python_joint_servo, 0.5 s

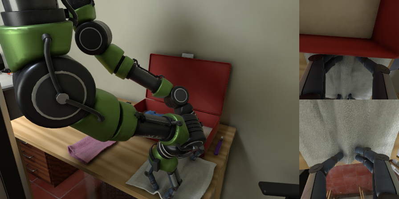R joints -12 -3 69 34 -85 56, 346 -104 19, 2 -2 -100, 60 -80 3, 28, tips 0 -23 145, 12 22 147, -12 22 147. L joints -21 16 44 39 -32 120, 509 17 19, -1 2 -100, 60 -80 -2, 30, tips 0 24 145, 12 -23 146, -12 -23 147. Torso joints 816. Base. Camera 121 -547 527, 34 86 -39, 93 -36 2
right.servo_j([-0.213, -0.058, 1.198, 0.600, -1.482, 0.974])
right.gripper.move(0.028)
right.move_thumb(0.000, -0.023, 0.145)
right.move_index(0.012, 0.022, 0.147)
right.move_middle(-0.012, 0.022, 0.147)
left.servo_j([-0.372, 0.279, 0.768, 0.672, -0.550, 2.096])
left.gripper.move(0.030)
left.move_thumb(0.000, 0.024, 0.145)
left.move_index(0.012, -0.023, 0.146)
left.move_middle(-0.012, -0.023, 0.147)
torso.move(0.816)
base.move(0.000, 0.000, 0.000)

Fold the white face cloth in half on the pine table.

right.servo_j([-0.213, -0.057, 1.191, 0.600, -1.475, 0.971])
right.gripper.move(0.002)
right.move_thumb(0.000, -0.008, 0.140)
right.move_index(0.012, 0.010, 0.143)
right.move_middle(-0.012, 0.010, 0.143)
left.servo_j([-0.372, 0.280, 0.760, 0.675, -0.548, 2.093])
left.gripper.move(0.000)
left.move_thumb(0.000, 0.003, 0.138)
left.move_index(0.012, -0.006, 0.142)
left.move_middle(-0.012, -0.004, 0.141)
